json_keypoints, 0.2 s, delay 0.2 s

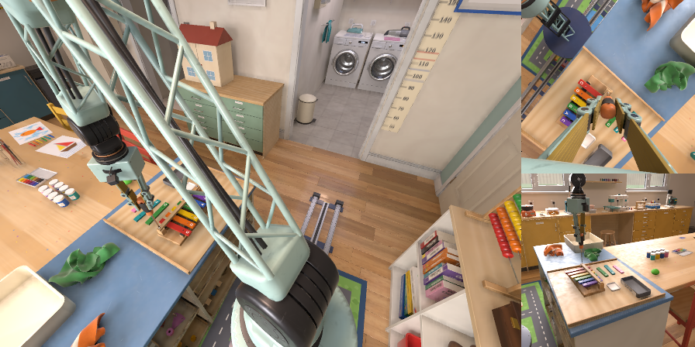R 640 -108 1011, 0 0 -100, 84 54 0, 32. Camera 17 136 1648, 32 -65 -69, -90 -44 0
{"arm": {"points": [640.1, -108.1, 1131.0, 618.4, -122.2, 1011.0, 662.0, -94.1, 1011.0]}}

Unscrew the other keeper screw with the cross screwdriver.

{"arm": {"points": [642.7, -108.3, 1131.5, 633.0, -107.7, 1011.5, 653.3, -109.1, 1011.6]}}
